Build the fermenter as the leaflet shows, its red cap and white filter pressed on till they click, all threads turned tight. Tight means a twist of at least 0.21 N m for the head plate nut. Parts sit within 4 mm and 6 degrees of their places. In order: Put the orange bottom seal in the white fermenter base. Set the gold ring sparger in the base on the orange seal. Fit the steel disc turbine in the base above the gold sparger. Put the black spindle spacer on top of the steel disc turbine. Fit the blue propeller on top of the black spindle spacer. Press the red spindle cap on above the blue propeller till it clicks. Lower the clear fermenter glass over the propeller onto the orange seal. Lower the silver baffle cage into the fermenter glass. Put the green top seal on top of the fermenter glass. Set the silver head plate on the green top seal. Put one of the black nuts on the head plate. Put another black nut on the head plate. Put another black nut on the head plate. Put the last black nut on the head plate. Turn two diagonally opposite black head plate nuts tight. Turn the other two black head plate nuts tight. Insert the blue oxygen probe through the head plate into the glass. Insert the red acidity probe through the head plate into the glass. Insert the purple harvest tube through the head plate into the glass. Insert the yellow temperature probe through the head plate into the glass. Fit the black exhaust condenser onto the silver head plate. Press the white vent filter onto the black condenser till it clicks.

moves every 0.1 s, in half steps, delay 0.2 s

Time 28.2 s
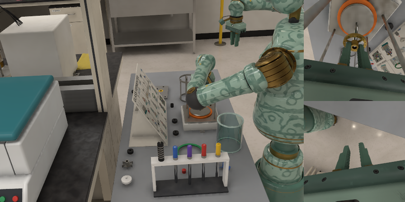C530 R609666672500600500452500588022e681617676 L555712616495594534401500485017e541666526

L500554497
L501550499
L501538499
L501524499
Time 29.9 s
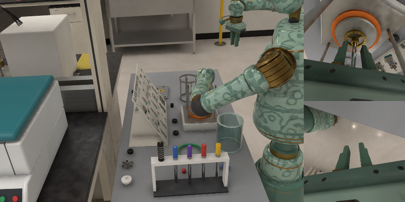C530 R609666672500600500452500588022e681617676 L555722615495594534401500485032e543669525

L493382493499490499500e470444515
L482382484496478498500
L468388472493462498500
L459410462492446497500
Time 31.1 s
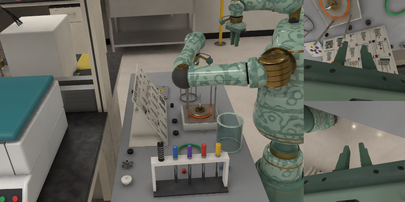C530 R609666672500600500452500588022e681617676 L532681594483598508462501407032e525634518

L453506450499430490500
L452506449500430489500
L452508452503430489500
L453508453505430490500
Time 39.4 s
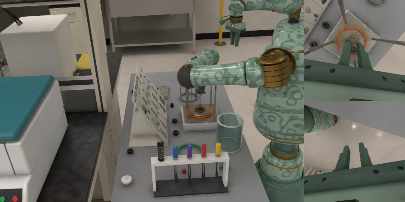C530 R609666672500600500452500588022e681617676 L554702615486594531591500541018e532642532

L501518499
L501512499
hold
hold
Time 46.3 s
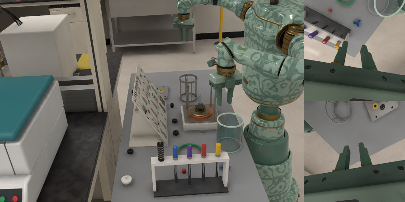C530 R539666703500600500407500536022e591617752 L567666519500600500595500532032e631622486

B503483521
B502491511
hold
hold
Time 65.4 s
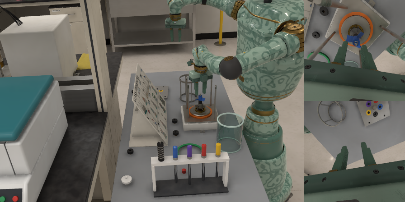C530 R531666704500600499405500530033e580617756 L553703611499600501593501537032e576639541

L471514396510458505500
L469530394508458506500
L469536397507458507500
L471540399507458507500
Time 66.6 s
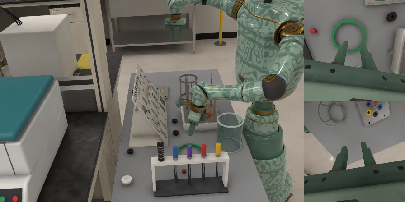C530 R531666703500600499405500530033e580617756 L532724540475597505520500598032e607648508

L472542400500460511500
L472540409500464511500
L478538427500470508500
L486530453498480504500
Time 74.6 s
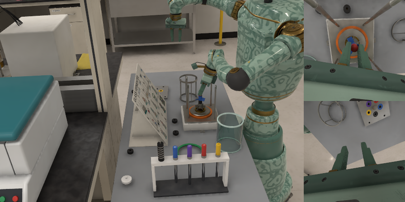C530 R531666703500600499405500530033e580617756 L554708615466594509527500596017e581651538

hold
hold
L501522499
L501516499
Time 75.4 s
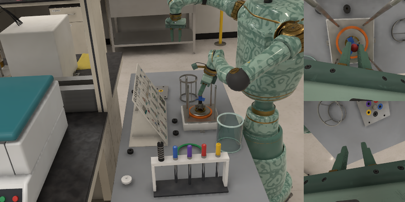C530 R531666704500600499405500530033e580617756 L554708615467594509527500596017e581651538

hold
L500502500499500499509
L500500500
L500498500500500500509
L500496500500500500509
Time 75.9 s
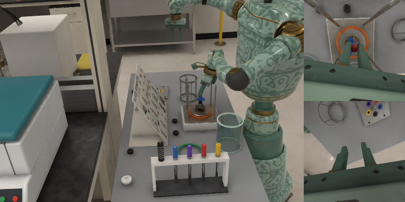C530 R531666704500600499405500530033e580617756 L554708615468594509527501596017e581651538

L500492500500500500509
L500490500500500500509
L500490500501500501509
hold
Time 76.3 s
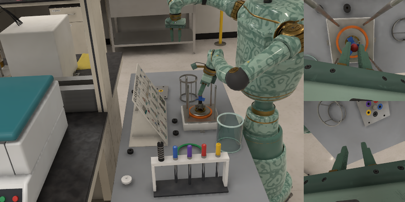C530 R531666704500600499405500530033e580617756 L554707615468594509527500596018e581651538

hold
hold
L501496499500500500514
hold
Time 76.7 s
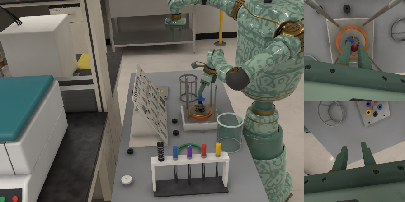C530 R531666704500600499405500530033e580617756 L554707615467594509527500596031e581650538

hold
hold
L501490499
L504470496499500499500
L511450479497500494500
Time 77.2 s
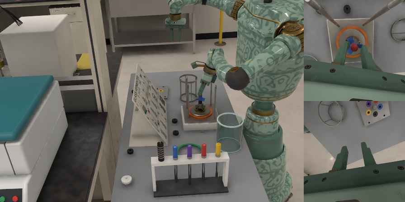C530 R531666704500600499405500530033e580617756 L554705614467594509527500596032e581649537

L521432455498502489500
L532424435496504484500
L539424422492504480500
L544436412492504477500
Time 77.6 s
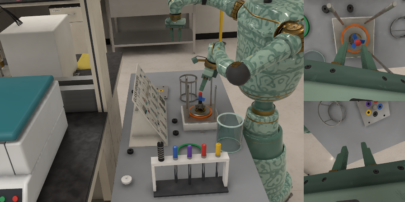C530 R531666704500600499405500530033e580617756 L558692605475596508529500596032e582637529

L548452400491504473500e558454427
L552478394490504471500
L553506393490504471500
L553538398491504473500
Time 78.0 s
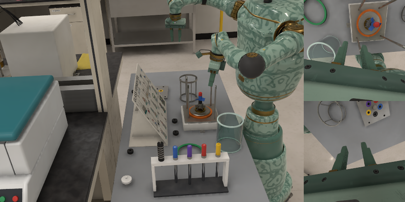C530 R531666704500600499405500530033e580617756 L567681588490599503531500595032e594627514

L545566411492504477500
L538580426492504480500
L533584436492502483500
L524572453495502489500
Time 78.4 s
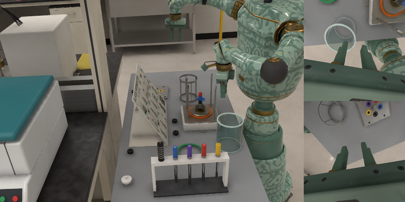C530 R531666704500600499405500530033e580617756 L577692567508600498534499594032e608632504

L515552472496502493500
L509532486
L504512496
hold
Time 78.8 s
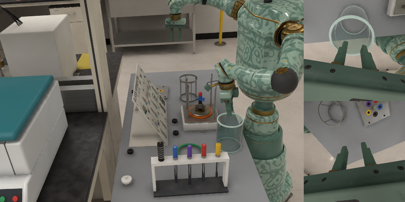C530 R531666704500600499405500530033e580617756 L581706558517598494535500594032e613638502

hold
L499510496500500500538
L496524493
L497532494
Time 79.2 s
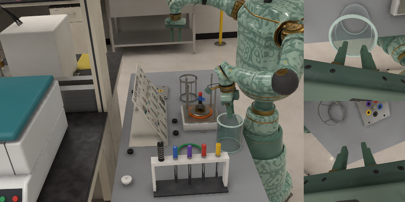C530 R531666704500600499405500530033e580617756 L582708557516598494535500594034e613639502

L501532499
L500528500
L500522500
L501512499
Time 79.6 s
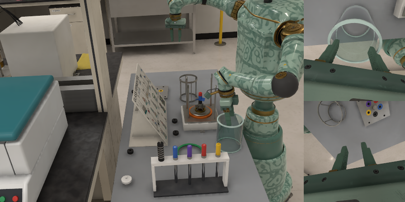C530 R531666704500600499405500530033e580617756 L581714557517598494535500594070e614643503

hold
L501500501
hold
hold
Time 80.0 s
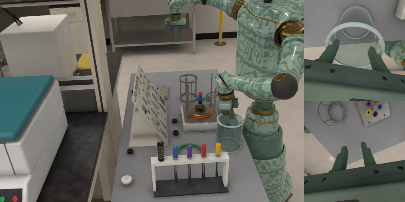C530 R531666704500600499405500530033e580617756 L581716556516598494535500594070e614644503

hold
L500498500500498500540
hold
hold
hold
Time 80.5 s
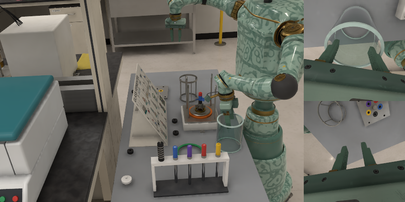C530 R531666704500600499405500530033e580617756 L581716557516598494535500594085e614644503

hold
hold
hold
hold
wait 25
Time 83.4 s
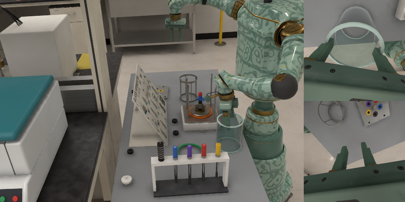C530 R531666704500600499405500530033e580617756 L581716557516598494535500594094e614644503

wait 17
L501488499
L500466500
L496434507499504501500
L492406518499512501500
L488390525501518501500
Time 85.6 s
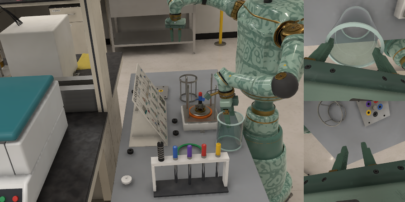C530 R531666703500600500405500530033e580617756 L581709557516598493536500593094e613640503

L483384529501520501500
L483380532500522500500
L486380532500524500500e464428523
L483378535501526501500e465426530
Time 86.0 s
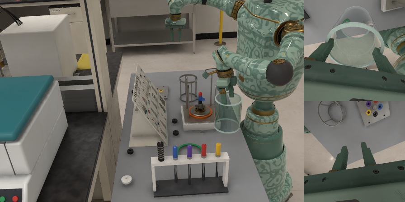C530 R531666704500600500405500530033e580617756 L578684563516598491549500587094e606625505

L480382540501528501500e464422534
L476388550500534503500e460422545
L470394561500540503500e456426558
L465406574500550500500e448436573
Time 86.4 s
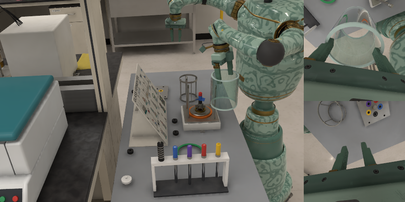C530 R531666703500600500405500530033e580617756 L574659572513598488568500574094e598609513

L462424585500560500500e442454584
L456446593501564501500e446464589
L454470600501568501500e447478596
L456504596500566503500e450498593
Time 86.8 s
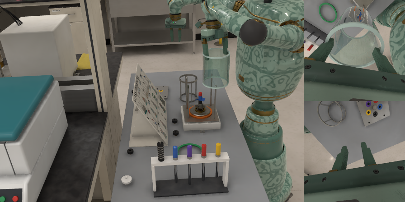C530 R531666704500600500405500530033e580617756 L564642593506598484595499531094e585597531

L460540589500562503500
L467574573500552500500
L477600549500534500500
L488614528501520501500e475606523
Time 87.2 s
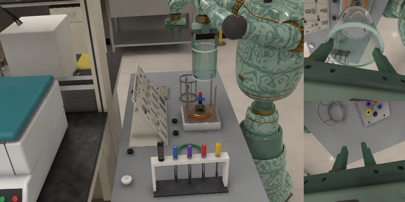C530 R531666704500600499405500530033e580617756 L556654611498598482599499488094e574605549

L497618511e487610509
L501616504500502500500e497604506
L503612500e506598503
L504596499e511584500
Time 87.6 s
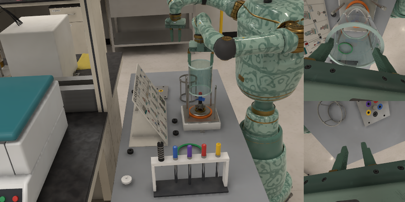C530 R531666704500600499405500530033e580617756 L554680614496598483598500481094e571629553

L504572499e511562500
L503544497e508538500
L503518497
hold
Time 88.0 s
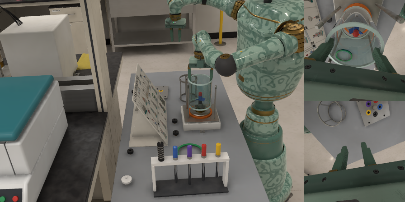C530 R531666704500600499405500530033e580617756 L554694614497598483598500482094e573644553

hold
hold
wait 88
L503508500
L504518502497500500500
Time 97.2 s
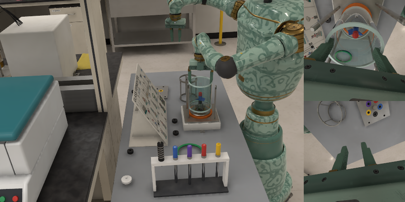C530 R531666704500600499405500530033e580617756 L554694614497598483598500482094e573644553

L503518503
L501514501
L501514499
L501512499
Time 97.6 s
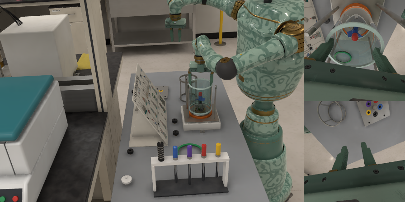C530 R531666704500600499405500530033e580617756 L555699614497598482598500482094e574647554

hold
L503498500
hold
hold
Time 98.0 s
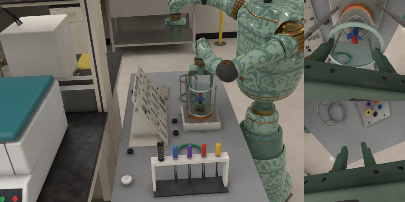C530 R531666704500600499405500530033e580617756 L555701614497598482598500482094e575649554

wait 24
R501500499500500500527 L500496500500502500490
L500496500500502500490
L503496500500500500490
R501498501 L503498500500500500486
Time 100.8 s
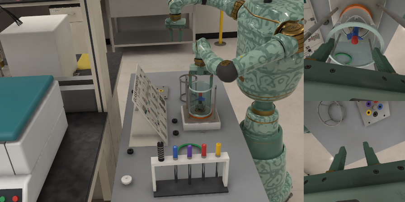C530 R531666704500600499405500530060e580617756 L555701614497598482598500481084e575649554

hold
hold
R502502496 L500494500
R507510488501502501500 L500474500
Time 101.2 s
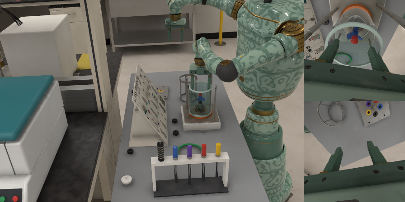C530 R531666704500600499405500530060e580617756 L555701614497598482598500481070e575649554

R515526475500504500500 L503452494500498500500
R522550463500506500500 L505428479500496500500e492444477
R527572453500508500500 L507418458501492499500
R530582447500510500500 L512426428504488499500
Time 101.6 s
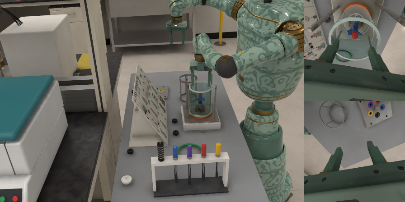C530 R534675697500600500406500534060e578619755 L555688611497598482599500483070e573641551

R531588446499510501500 L517438407504484499500
R531590446499510501500 L519452394504480499500e546466400
R530588447499510499500 L521462390506480497500e560480397
R527582453499508499500 L521468390506480497500e571484400
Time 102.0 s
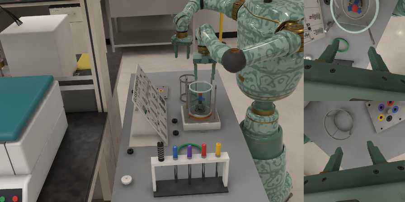C530 R541695686500600500409500541060e571625750 L559676591499599486600500496070e579629532

R524570461499506501500 L519472389506480500500e579488409
R518554475499506501500 L522476386506480500500e589492414
R509534486 L523480388504480499500e593496424
R503516494 L522482386504478499500
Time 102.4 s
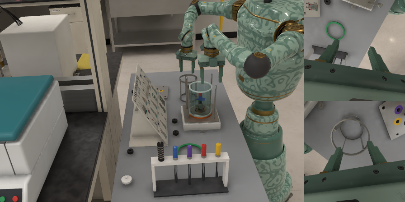C530 R545708678500600500411500545060e565632744 L562671569500600491600500509070e597627511

L519484386506478500500
L519486383506480500500
L521490387504480502500
L519492394504480502500
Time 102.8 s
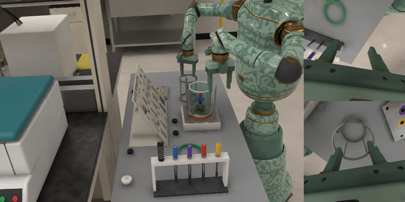C530 R545711678500600500411500545060e564633743 L567667544501600496597500525070e619626498

L517496407503484500500
L512498431501488501500
R500500500 L507500455501492501500
L503500480500496500500
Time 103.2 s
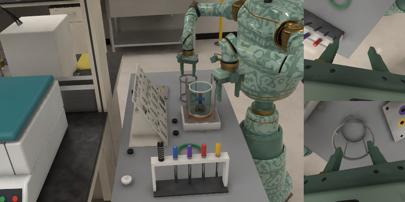C530 R545710678500600500411500545060e564633743 L570666523500600500593500537070e635626494

hold
hold
hold
hold
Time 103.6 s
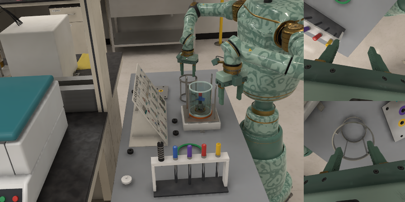C530 R545711678500600500411500545060e564633743 L570666522500600500592500538070e636626494

R503518497500508500500
R504536496500516500500
R503538497501512499500
R501532499
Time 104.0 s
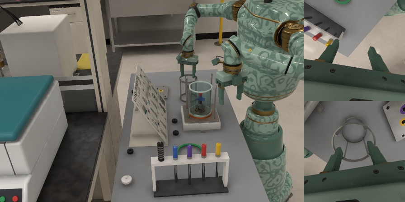C530 R546715677500600500414500551060e564635742 L570666522500600500592500538070e636626494

R503518500
R501506501
hold
hold
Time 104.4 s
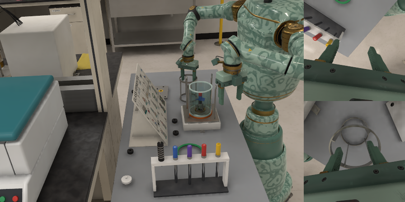C530 R546719677501600500415500552060e563638741 L570666522500600500592500538070e636626494

R500498500499500501540
R500498500499500501540
R500500500501500501540
R500500500501500501527
R501500501500500500500
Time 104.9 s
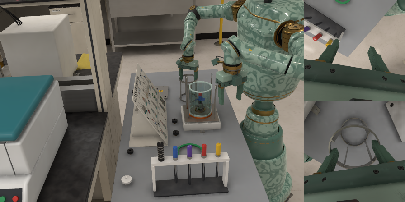C530 R545719677500600500415500552084e563638741 L570666522500600500592500538070e636626494

hold
hold
R500500500
hold
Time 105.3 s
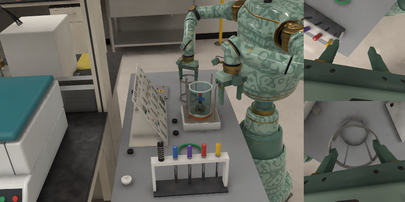C530 R546719677500600500415500552085e564638741 L570666522500600500592500538070e636626494

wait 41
R500496500
R500478500
R500456497e498474504
R503434480500502500500 L503498500
R507416461500506500500
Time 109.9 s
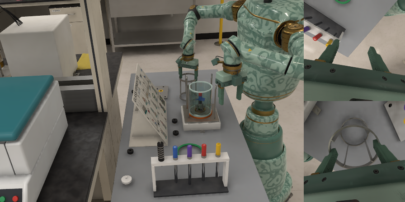C530 R545714677500600500415500552086e563635742 L570666522500600500592500538070e636626494

R509404448500506500500
R509402442501506499500
R509400439501508499500
R509402442500508500500
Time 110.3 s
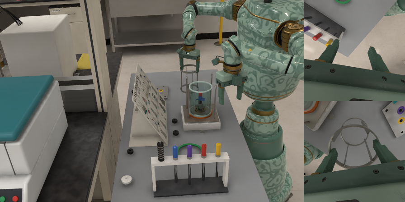C530 R547694666500600500417500556086e558627736 L570666522500600500592500538070e636626494

R509402442499506501500
R509402439500506500500
R509404437500508500500
R509406434500508500500
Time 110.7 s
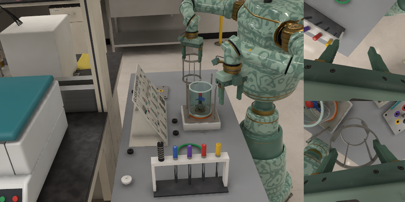C530 R549672653500600501420500560086e551617725 L570666522500600500592500538070e636626494

R511410430500508500500
R512420423499510501500
R514450413499510501500
R514486404500512500500
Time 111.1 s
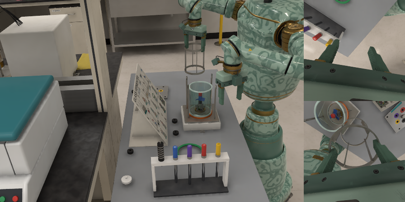C530 R551651635500600501426500567086e547606708 L570666522500600500592500538070e636626494

R513526414499510499500
R511556432497508500500
R506554456499506501500
R505540473
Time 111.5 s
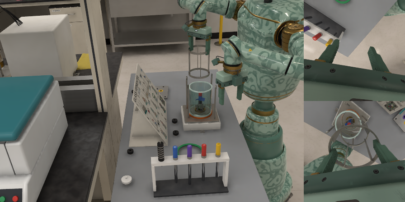C530 R554657618501600501430500572086e544608690 L570666521500600500592500538070e636626494

R503522489
hold
hold
R501498501
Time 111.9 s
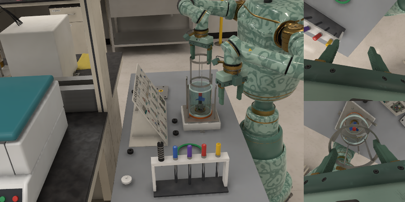C530 R554662615500600501431500572086e544611686 L570666522500600500592500538070e636626494

hold
hold
hold
hold
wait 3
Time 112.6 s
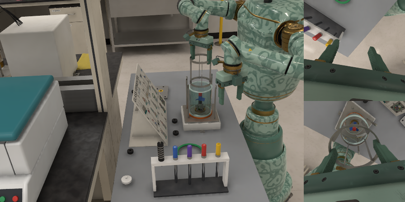C530 R554662615500600500431500572086e544611686 L570666522500600500592500538070e636626494

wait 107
R500500500
R501512499
R503522500497502500500
R503518500
R501510501500500500500
R500506500
